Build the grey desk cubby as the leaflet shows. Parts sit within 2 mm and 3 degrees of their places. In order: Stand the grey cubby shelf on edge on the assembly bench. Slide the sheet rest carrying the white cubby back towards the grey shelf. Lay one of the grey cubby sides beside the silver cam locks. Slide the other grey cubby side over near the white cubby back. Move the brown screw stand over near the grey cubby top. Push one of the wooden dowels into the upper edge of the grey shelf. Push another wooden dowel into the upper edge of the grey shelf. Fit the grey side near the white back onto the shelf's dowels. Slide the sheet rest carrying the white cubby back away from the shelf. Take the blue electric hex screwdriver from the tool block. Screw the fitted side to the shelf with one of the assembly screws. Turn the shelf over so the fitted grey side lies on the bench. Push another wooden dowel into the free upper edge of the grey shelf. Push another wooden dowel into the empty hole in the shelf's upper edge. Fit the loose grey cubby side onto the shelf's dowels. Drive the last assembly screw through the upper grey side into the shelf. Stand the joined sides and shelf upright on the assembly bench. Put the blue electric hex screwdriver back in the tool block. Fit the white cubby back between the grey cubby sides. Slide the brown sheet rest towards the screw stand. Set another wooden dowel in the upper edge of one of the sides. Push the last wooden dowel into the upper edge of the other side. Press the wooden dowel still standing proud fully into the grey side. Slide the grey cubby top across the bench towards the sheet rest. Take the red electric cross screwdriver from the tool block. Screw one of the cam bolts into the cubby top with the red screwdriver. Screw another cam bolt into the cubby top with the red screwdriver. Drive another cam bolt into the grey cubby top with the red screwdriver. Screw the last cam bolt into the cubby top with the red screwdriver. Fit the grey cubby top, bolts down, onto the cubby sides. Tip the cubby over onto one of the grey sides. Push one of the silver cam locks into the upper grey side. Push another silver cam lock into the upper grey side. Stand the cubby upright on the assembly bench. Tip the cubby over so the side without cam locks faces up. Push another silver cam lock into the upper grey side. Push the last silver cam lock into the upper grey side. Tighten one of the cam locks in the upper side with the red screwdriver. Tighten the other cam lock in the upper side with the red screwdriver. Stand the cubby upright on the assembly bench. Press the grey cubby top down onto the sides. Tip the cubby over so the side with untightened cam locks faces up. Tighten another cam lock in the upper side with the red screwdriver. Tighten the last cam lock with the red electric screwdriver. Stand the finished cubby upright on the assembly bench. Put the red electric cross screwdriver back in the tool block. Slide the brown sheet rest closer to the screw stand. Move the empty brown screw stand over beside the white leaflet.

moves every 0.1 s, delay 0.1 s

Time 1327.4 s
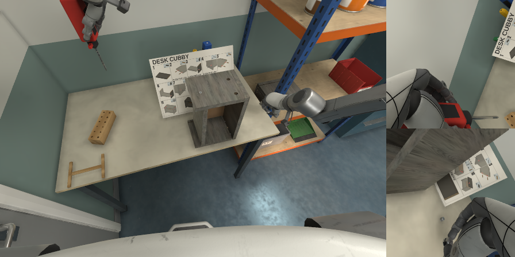C556 R587661381524595522433499575002t518538622i519564624m507548570r489546562e632548308 L427568377447585495505498400035t514476634i525424636m506424635r489425631e394492299 E495556

R486459477497480504500 Lt515449475
R486458478497480504500 Lt515449475
R487459478497480503500 Lt515449475
R487460478497479503500 Lt515449475
